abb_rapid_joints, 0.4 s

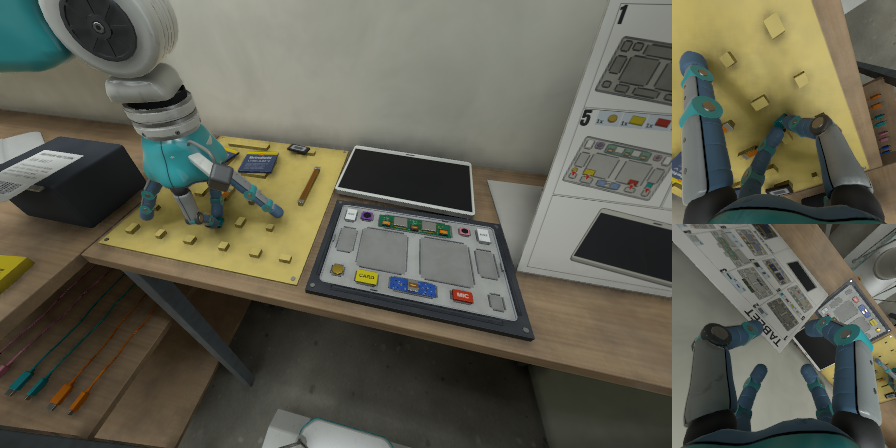R joints 117 52 -85 98 109 -102 -23, 441 -182 382, 10 -26 -96, 1 97 -26, 60, tips 0 -37 123, 36 0 123, 0 36 123, -36 0 123. L joints 41 53 -57 117 61 -89 81, 364 240 16, 0 0 -100, -97 -25 0, 5, tips 0 8 122, 89 0 115, 0 -10 122, -88 0 115. Torso joints 430. Base. Head 13 46. Camera 156 18 260, 68 16 -72, 22 -97 0
T_ROB_R: MoveAbsJ [117.1,52.4,-84.6,97.8,109.5,-102.0,-22.5], vmax, fine, tool0;
T_ROB_R: g_MoveTo 59.9;
T_ROB_R: Set_thumb [0.0,-36.8,123.0];
T_ROB_R: Set_index [36.4,0.0,122.7];
T_ROB_R: Set_middle [0.0,36.4,122.7];
T_ROB_R: Set_ring [-36.4,0.0,122.7];
T_ROB_L: MoveAbsJ [41.4,53.0,-57.5,117.3,61.1,-89.3,81.0], vmax, fine, tool0;
T_ROB_L: g_MoveTo 4.8;
T_ROB_L: Set_thumb [0.0,8.5,122.3];
T_ROB_L: Set_index [88.6,0.0,115.0];
T_ROB_L: Set_middle [0.0,-9.7,121.9];
T_ROB_L: Set_ring [-87.7,0.0,114.9];
Set_torso [429.8];
Set_base [0.0,0.0,0.0];
Set_head [13.0,45.7];

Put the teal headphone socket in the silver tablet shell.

T_ROB_R: g_MoveTo 59.7;
T_ROB_R: Set_thumb [0.0,-36.4,122.6];
T_ROB_R: Set_index [36.8,0.0,122.8];
T_ROB_R: Set_middle [0.0,36.8,122.8];
T_ROB_R: Set_ring [-36.8,0.0,122.8];
T_ROB_L: MoveAbsJ [44.8,52.7,-57.5,119.9,63.8,-91.4,75.0], vmax, fine, tool0;
T_ROB_L: g_MoveTo 0.9;
T_ROB_L: Set_thumb [0.0,7.3,121.7];
T_ROB_L: Set_index [90.7,0.0,112.9];
T_ROB_L: Set_middle [0.0,-7.0,120.7];
T_ROB_L: Set_ring [-86.2,0.0,115.6];
Set_head [12.8,45.6];
